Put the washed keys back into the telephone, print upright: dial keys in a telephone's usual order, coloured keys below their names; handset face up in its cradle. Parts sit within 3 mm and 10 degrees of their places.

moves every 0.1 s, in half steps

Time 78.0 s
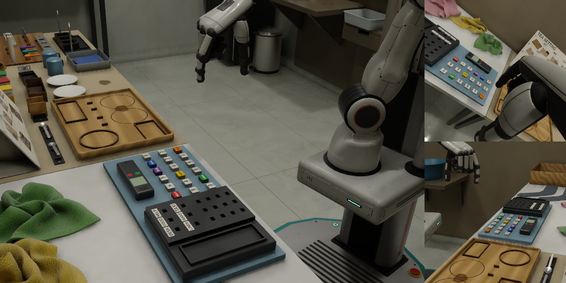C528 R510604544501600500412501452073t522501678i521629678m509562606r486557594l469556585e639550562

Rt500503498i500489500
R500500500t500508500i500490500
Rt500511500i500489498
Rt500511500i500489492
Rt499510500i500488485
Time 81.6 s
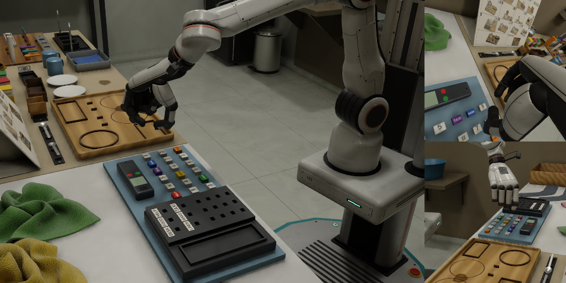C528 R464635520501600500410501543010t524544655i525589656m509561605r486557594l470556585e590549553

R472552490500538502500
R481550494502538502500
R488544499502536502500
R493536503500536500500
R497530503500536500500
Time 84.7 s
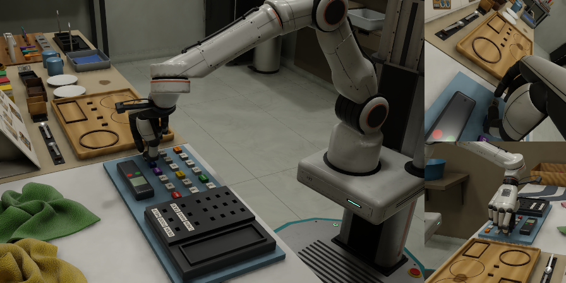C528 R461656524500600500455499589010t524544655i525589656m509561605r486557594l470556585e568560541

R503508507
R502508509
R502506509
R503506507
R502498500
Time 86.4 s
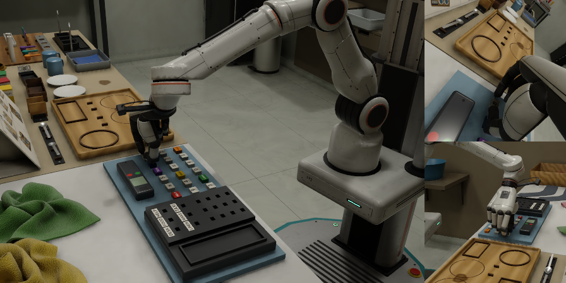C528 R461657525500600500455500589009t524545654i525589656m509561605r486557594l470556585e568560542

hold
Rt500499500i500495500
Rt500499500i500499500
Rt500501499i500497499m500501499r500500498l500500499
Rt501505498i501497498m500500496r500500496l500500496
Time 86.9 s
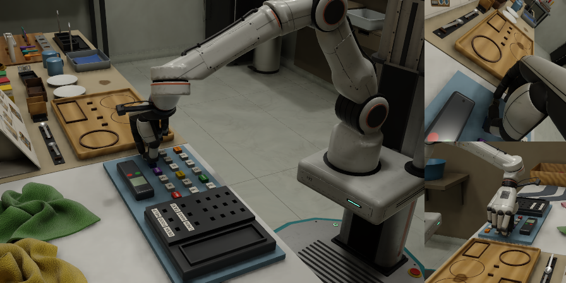C528 R461658525500600500455500589006t524546654i525585657m509561605r486557594l470556585e568560542

Rt501506498i501495497m500500495r500500496l501500496
R502496500m500500495r500500496l501501496
R502482500t501507498i501494498m500500495r500500496l501501496
R504464499m500500496r500500496
R516444485m500500496r500501496l500501497
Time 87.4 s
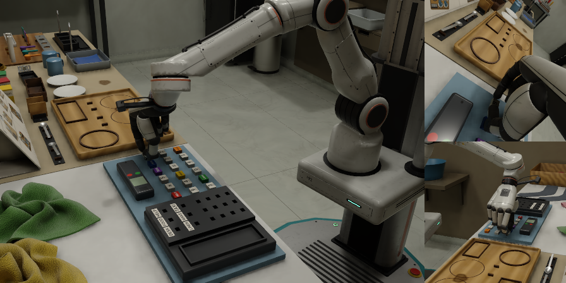C528 R461654525500600500455499589005t525547655i526585657m509562597r486557587l470557578e569560542

R528434465i501494497m500500496r500501496l500501497
R546440443
R559460429m500500496r499501496l500501497
R565478422
R567488419m500501497r499501497l500501497
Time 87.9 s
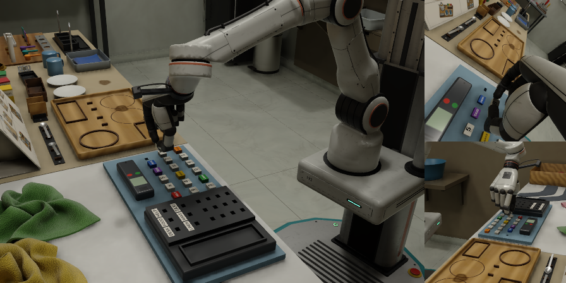C528 R473641509499600501455499589005t525547655i526585657m509562591r486558582l469559574e577556539

R570494417498500498500
R570498417m500502498r500502499
R567500419
R568500417
R570500417r500502499
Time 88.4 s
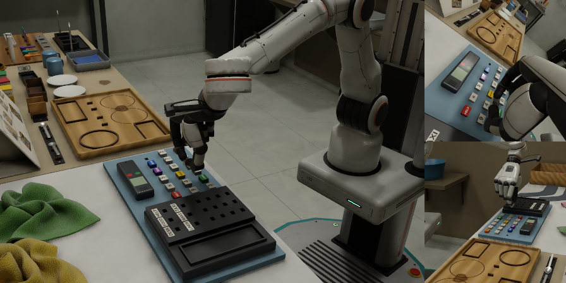C528 R492640487499600501455499589006t525547655i526585657m509564589r486560580l469559572e582557533

R567500419
R564500424
R559504431
R547510445
R536516459
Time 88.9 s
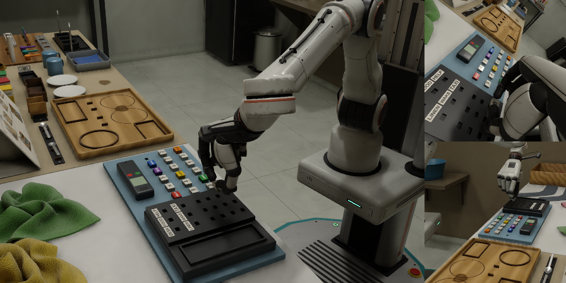C528 R508641467499600501455499589006t525547655i526585657m509564589r486561579l469559572e585560524

R522518476
R508518490
R502510498
R502502502
hold
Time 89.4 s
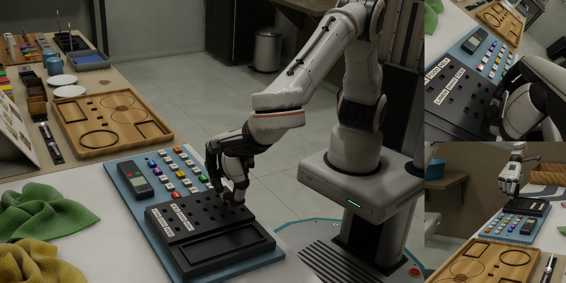C528 R511645463500600500455500589006t525547655i526585657m509564589r486561579l469559572e585561522

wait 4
R499498504
hold
hold
hold
R500500502
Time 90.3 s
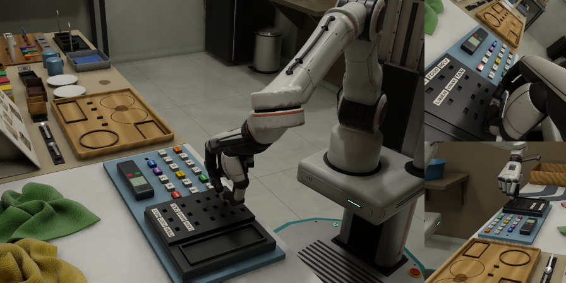C528 R511645463500600500455500589006t525547655i526585657m509564589r486561579l469559572e585561522

R500506502
R500508500
R500508500
R502506502500498500500
R502508502
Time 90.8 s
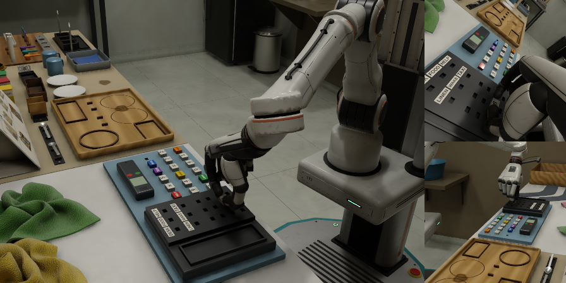C528 R511648463500600500454500589006t525547655i526585657m509564589r486561579l469559572e585561521

R502508502
R502508502
hold
R500498502
hold
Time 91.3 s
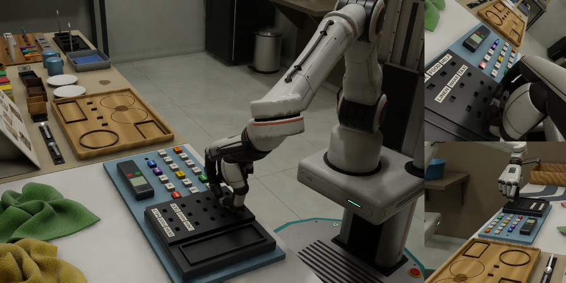C528 R511649463500600500454500589006t525547655i526585657m509564589r486561579l469559572e585561521

hold
hold
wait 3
R502498502t500503499i500497499
R502496502t500499500i500501500
hold
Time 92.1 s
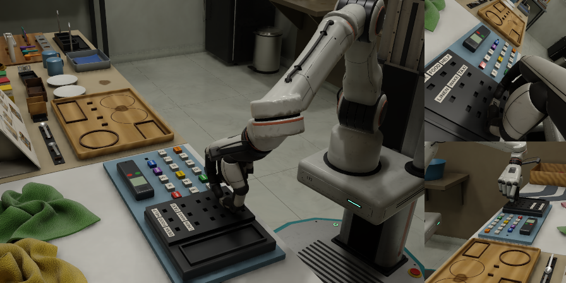C528 R511649463500600500454500589007t525546655i525585657m509564589r486561579l469559572e585561521

R499494504t500498500i500502500
R496484507t500497500i499504500m500499504r500499502l500499502
R491474514t500498500m500498509r500495505l501496504
R471476537m500497511r500497508l501497507
R452486559m500499510r500499505l501499505
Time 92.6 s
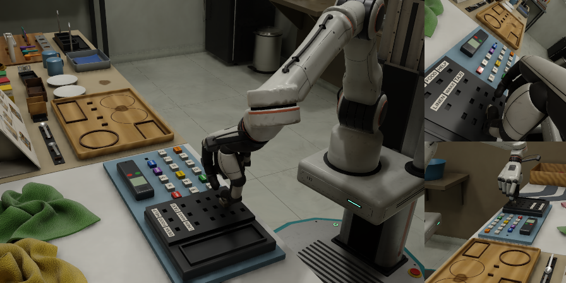C528 R508644467500600500454500589010t524544655i525589657m509562597r486557584l469556576e585560524

R439494572m500500507r500500504l501500503
R435496578m500500503r500500503l500501505
R435498580m499501503
R435500580r500500503
R433498579r500500503l501500502
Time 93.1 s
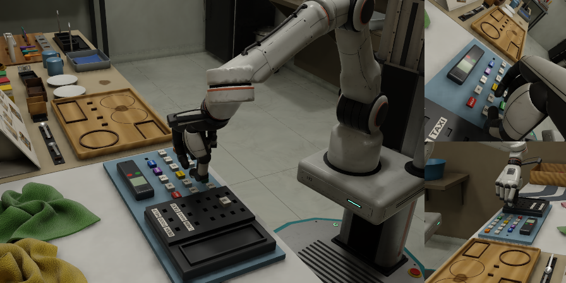C528 R490644487501600500454501589011t524544655i525590657m509562604r486557590l469557583e581558532

R433498579m500500501r500500503l501499501
R435502580r500500503
R435506578l500499501
R441514573
R449520560
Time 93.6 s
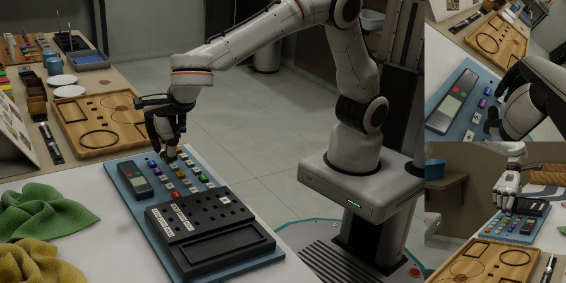C528 R472646508501600500454501589011t524544655i525590657m509561605r486557594l470555585e575558538

R463530547
R475534529
R489530514
R497520505
R502508502
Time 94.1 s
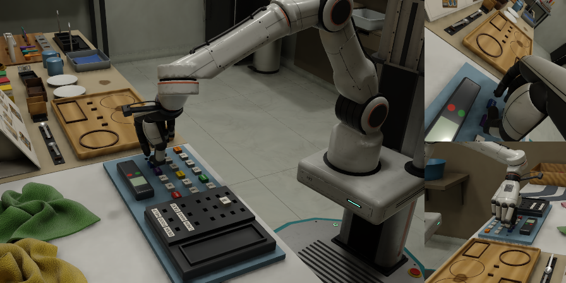C528 R466654515501600500454500589011t524544655i525590657m509561605r486557594l469555585e570560539

R502502500500500502500
R502498500
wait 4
R502498500
hold
hold
hold
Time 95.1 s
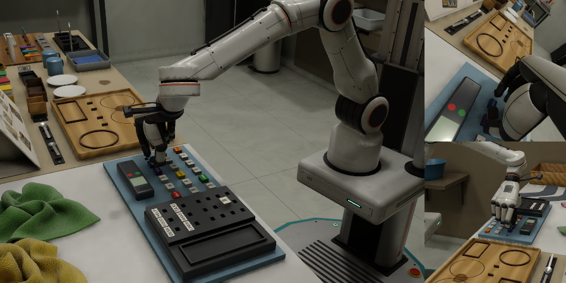C528 R466654515500600500454500589011t524544655i525590657m509561605r486557594l469555585e571560539

R499506506
R498510510
R498512508
R500510502
R502508500
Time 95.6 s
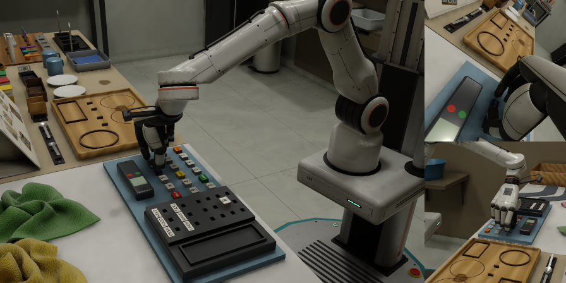C528 R465657516500600500454500589011t524544655i525590657m509561605r486557594l469555585e570560539

hold
R502500500
Rt500502500i501497500
Rt500505500i501495500
Ri501495500
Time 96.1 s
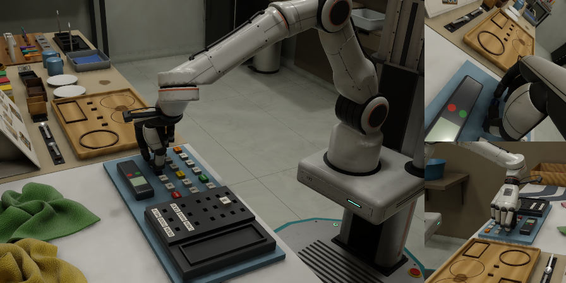C528 R465657516500600500454500589006t525547655i526586657m509561605r486557594l469555585e570560539

Ri500494500
Rt500498500i500499500
Rt500500499i500497498m500500499r500500499l501500499
Rt501503498i501496497m500500496r500500496l501501496
Rm500500495
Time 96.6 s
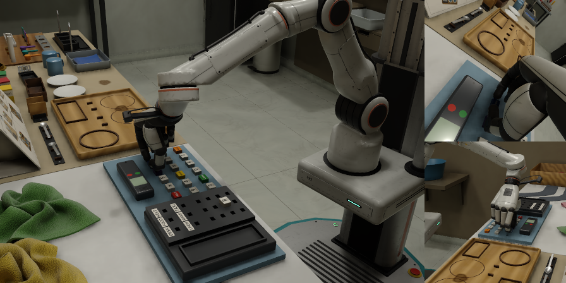C528 R465657516500600500454500589005t525546655i526585657m509562603r486557591l470556582e570560539

R502496500t501506498i501495498m500500495r500500496l501501496
R502482500m500500495r499500496l501501496
R502464498i500494498m500500496r499500496
R506444481t500507497m500500496r500501496l500501497
R513436460m500500496r500501496l500501497
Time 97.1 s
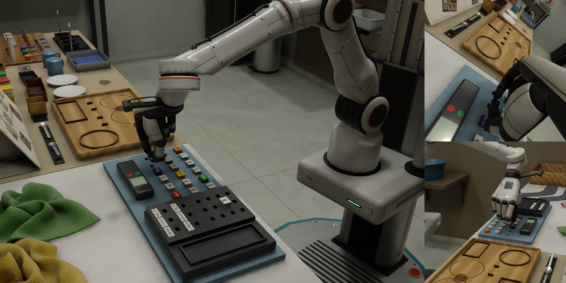C528 R466649513500600500454500589005t525547655i525585657m509562595r486558586l470558577e571559539

R519442435
R525460415i501493497m500500496r500501496l500501497
R528476404
R530488402m500501497r499501497l500501497
R531496400
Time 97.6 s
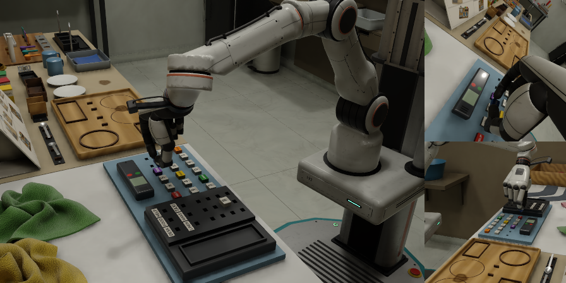C528 R473640489499600500455499589005t524547655i525585657m509562590r486559581l469559573e571563530

R529498400m500502498r499502498
R529500400
R529500400
R528500402
R528500402
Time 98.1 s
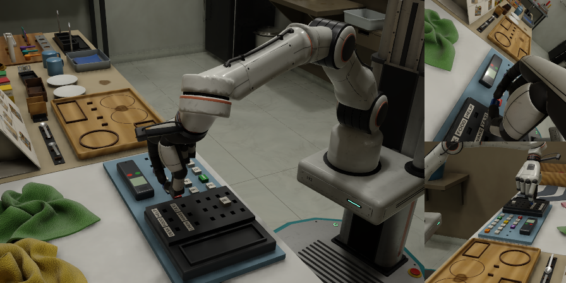C528 R481640461499600501455499589006t524547655i525585657m509564589r485560579l469559572e568574514

R527502408
R525504417
R519510435
R513516452
R507520471
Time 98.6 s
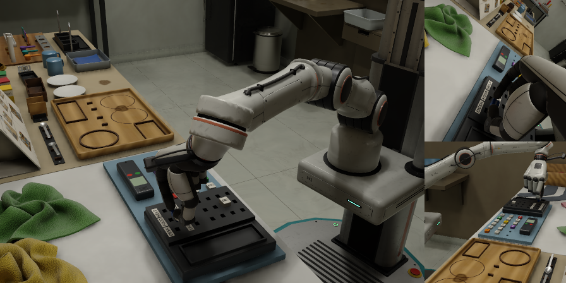C528 R487643442499600500454499589006t524547655i525585657m509564589r485560579l469559572e566593499

R503518488
R500508500
hold
hold
hold
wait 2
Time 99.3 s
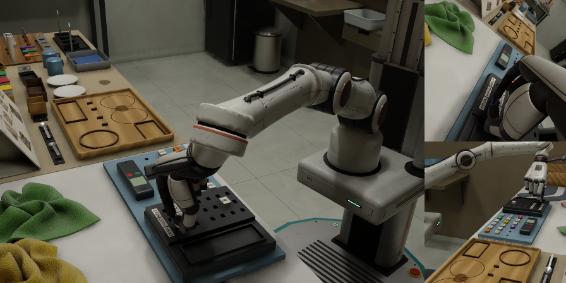C528 R487645441500600500454500589006t524547655i525585657m509564589r485560579l469559572e565595498

hold
R499498504
hold
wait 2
R502502502
R502504502500502500500
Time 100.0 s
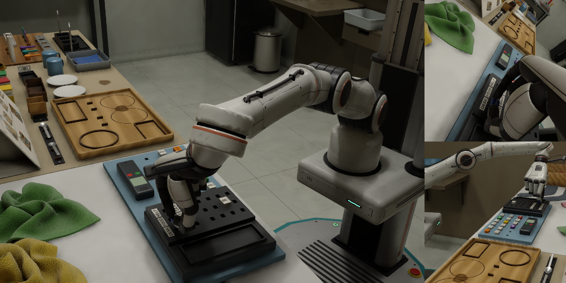C528 R487645441500600500455500589006t524547655i525585657m509564589r485560579l469559572e565595498

R502506502
R500506502
R500506502
R502508502
R502510502
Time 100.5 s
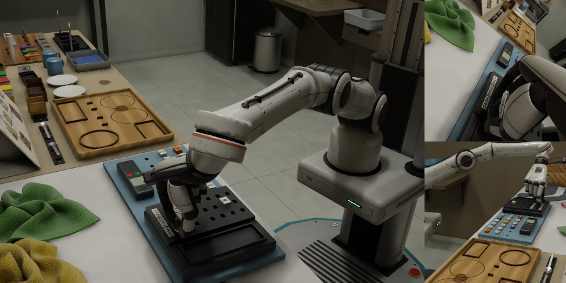C528 R487648441500600500455500589006t524547655i525585657m509564589r485560579l469559572e565596498

R502506502
hold
hold
Rt500503499i501497498
Rt500499500i500499500
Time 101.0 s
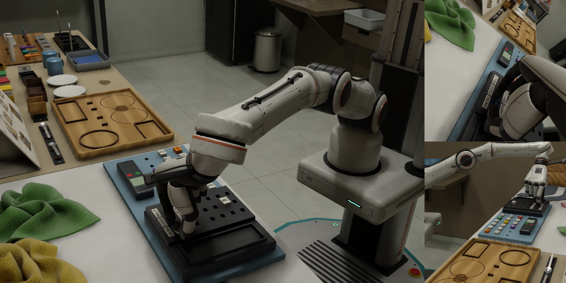C528 R487648441500600500455500589006t524546655i525585657m509564589r485560579l469559572e565595498

R501496504i500501500
R501494504t500498500i499502500
R498484508t500497500i499503500
R496474518t500498500i499504500m500498507r500500504l501498505
R491476541m500499508r500498505l500498504
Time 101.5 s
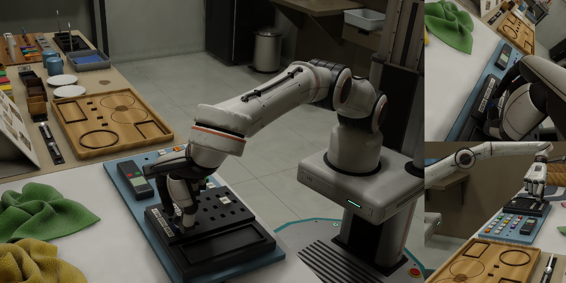C528 R486646442500600500455500589010t524544655i525587657m509563590r485560580l469559573e566593499

R485486564i500502499m500501510r500497510l501497508
R482492582m500500509r500500506l500499505
R479494594m500499507r500500505l500500504
R478496598m500499505r500500503l501500502
R478498600r500498504l501500502
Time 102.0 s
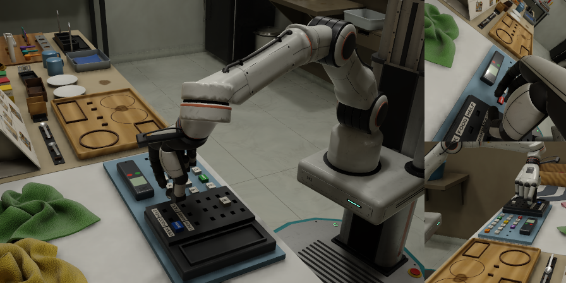C528 R480644467500600499455500589011t524543655i525590656m509562604r486558591l469556581e569573515

R478498600m500500502r500500503l501500502
R478496600r500500503l500500502
R477500601
R478504600l501499501
R480512590502500500500l501499501
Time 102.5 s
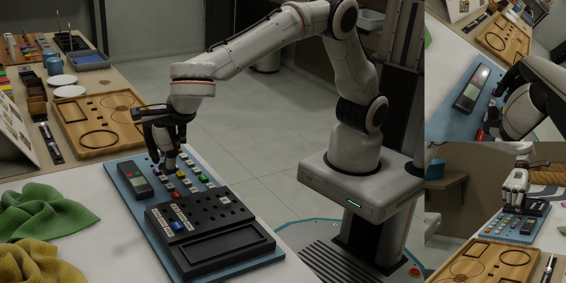C528 R474645494500600499455501589011t524543655i525590656m509562605r486557594l469556584e572562530

R482520580
R486528560
R491532541
R495530521
R500522510
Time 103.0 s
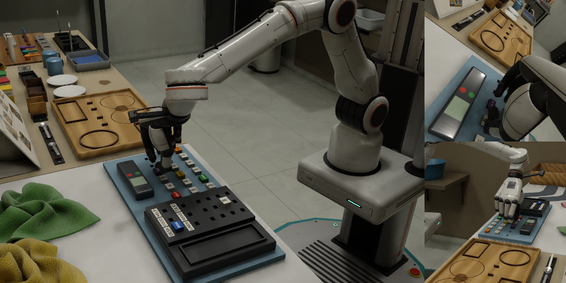C528 R470653506500600500455500589011t524543655i525590656m509562605r486557594l470555585e572560536

R501510504
hold
R500500500
hold
R502498500500498500500
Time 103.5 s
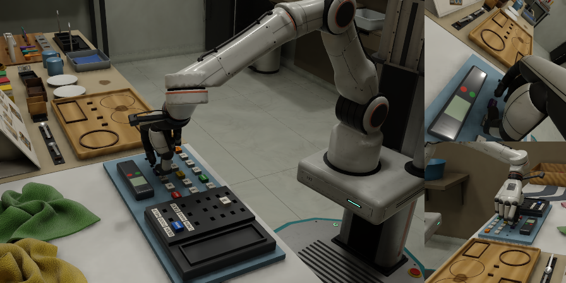C528 R470654506500600500454500589011t524543655i525590656m509562605r486557594l470555585e572560536

hold
R502500502
R499506506
R496510509500498500500
R498510508
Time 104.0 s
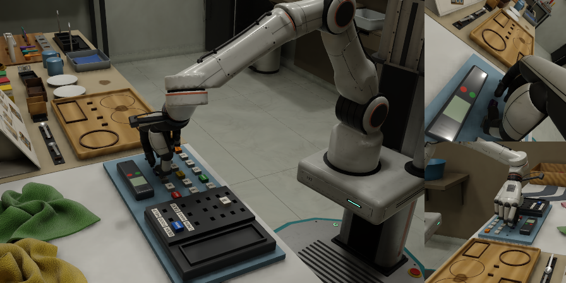C528 R470656507500600500453500588011t524543655i525590656m509562605r486557594l470555585e571560536

R502508502
R502506500
hold
hold
Rt500504500i500496500
Rt500505500i500495500
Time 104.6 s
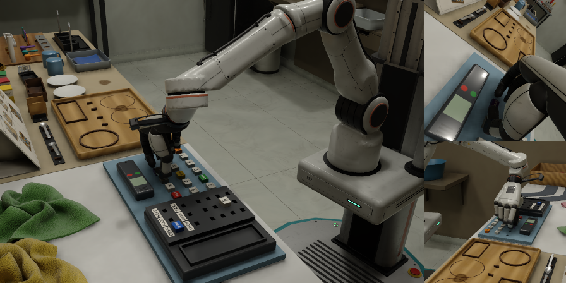C528 R470657507500600500453500588010t524544655i525589656m509562605r486557594l470555585e571561536

hold
Rt500503500i501495500
Rt500498500i500498500
Rt500500499i500498499r500500499l500500499
R502500502t501503497i501496497m500500496r500500496l500501497
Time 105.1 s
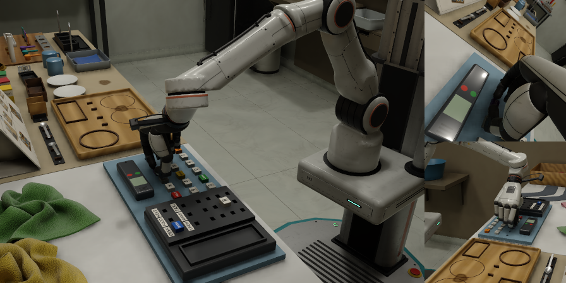C528 R470657507500600500453500588006t524546655i525585657m509562605r486557594l470555584e571561536

Rt501507497i501493497m500499495l501501496
R500494500r500500496l501501496
R500480500i501494498m500500495r500500496l501501496
R503464497m500500495r500500496
R509444486r500501496l501501497
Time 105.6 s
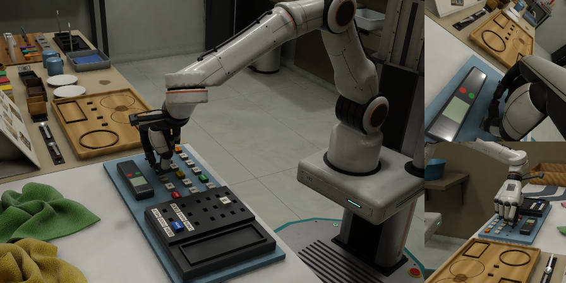C528 R470653507500600500453500588005t525546655i526584657m509561597r486557588l470557578e572560536

R516434467m500500496r500501496l500501497
R523442442m500500496r500501496l500501497
R532458423
R536476412m500501497r500501496l500501497
R539488410
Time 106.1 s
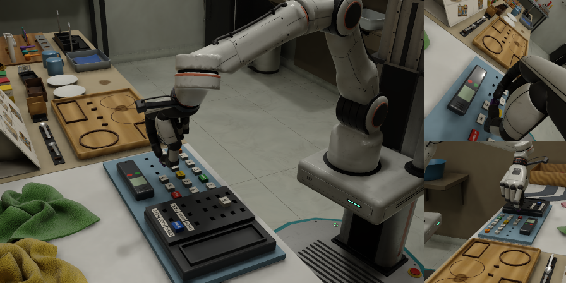C528 R477640490499600500453499588005t525546655i526584657m509561592r486558582l469559574e574561531

R539496408498502500500
R537500410m500502498r499502498
R535504418
R530506429
R522512446
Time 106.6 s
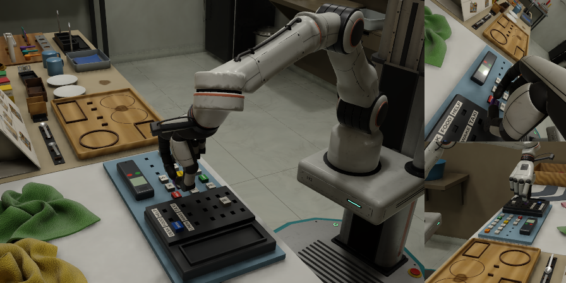C528 R487640467499600500454499589006t525546655i526584657m509564589r486560580l469559572e573568519

R515516462498502500500
R509518479
R503514495
R502506500
hold
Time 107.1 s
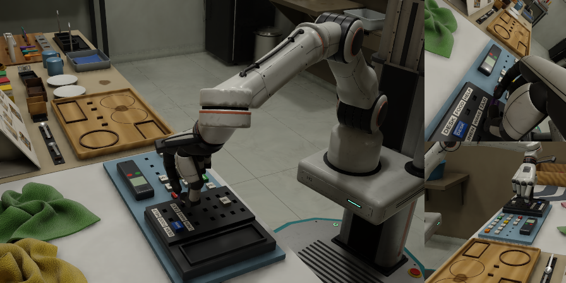C528 R489645461499600500455500589006t525546655i526584657m509564589r486560580l469559572e573571515

hold
hold
R499500504
R499504504500498500500
R501508504500496500500
R501508504500496500500
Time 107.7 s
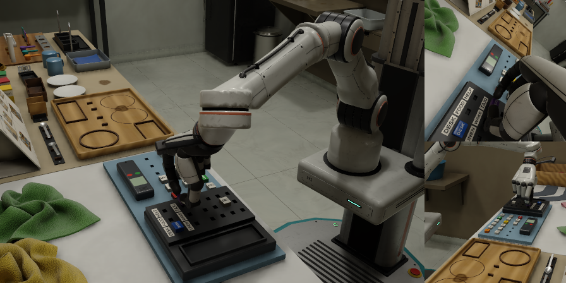C528 R489646461500600500454500589006t525546655i526584657m509564589r486560580l469559572e573571515

R502506502
R502508502
R502510502
R500510502
hold
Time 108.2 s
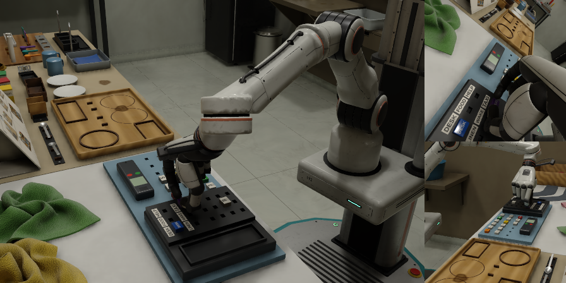C528 R489648461500600500453500588006t525546655i526584657m509564589r486560580l469559572e573571515

hold
Rt500505498
R502498502t500502499i500498499
R502496502t500499500i500501500
R499492504
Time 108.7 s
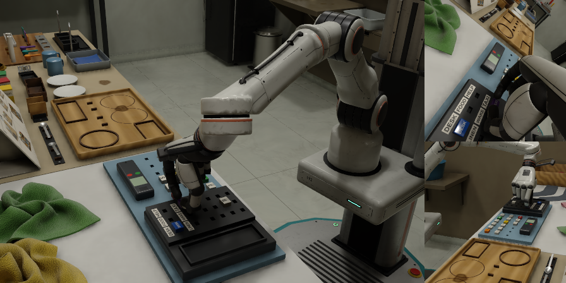C528 R489648461500600500453500588007t524546655i525584657m509564589r486560580l469559572e573571515

R498482510t500498500i500503500
R493474521t500497500i499505500m500499504r500499502l500499502
R483478549t500498500m500499507r500497504
R472488580m500498510r500498509l501497507
R465494599t500501500m500499510r500499506l501498505
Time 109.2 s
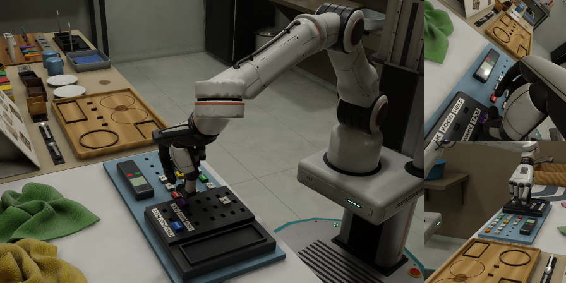C528 R485644472499600500453500588011t524543655i525590657m509562596r486558584l469558575e574566522

R463498600500502500500t500501500m500500508r500499504
R464508596m500500503r500500503l501498504
R471520584i500499500m500500503l501498504
R480532561r500500503
R487540538r500500503l501500502
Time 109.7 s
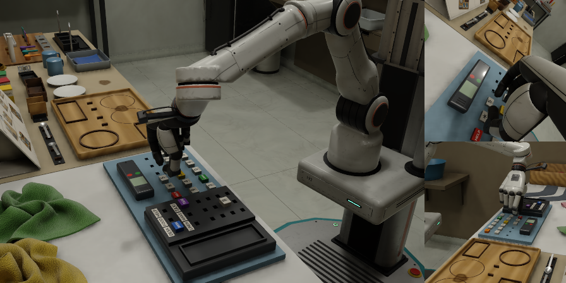C528 R476649495500600499453501588010t524544655i525590657m509562604r486557590l470554582e574560533

R494534519r500500503l500501502
R500522508502502500500r500500503
R502508502
hold
R502498500
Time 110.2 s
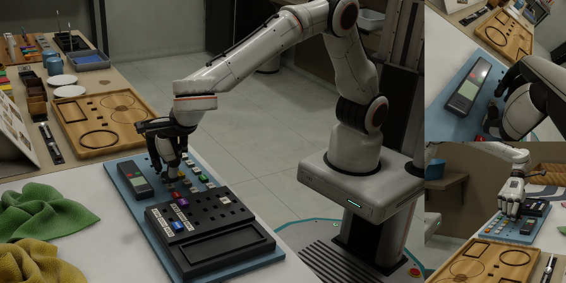C528 R475654497500600500454500589010t524544655i525589657m509562605r486557594l469555585e573561532

hold
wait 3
R500498500
hold
R502500500
hold
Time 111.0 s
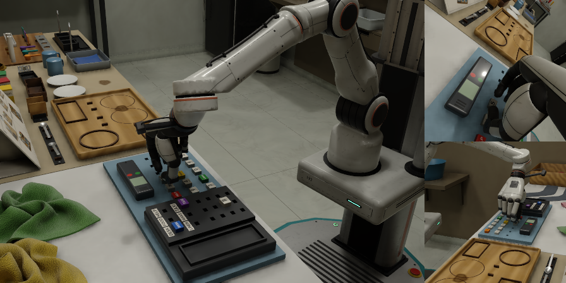C528 R475654497500600500454500589010t524544655i525589657m509562605r486557594l469555585e573561532

hold
R499502506
R496508509
R498512510
R501512504
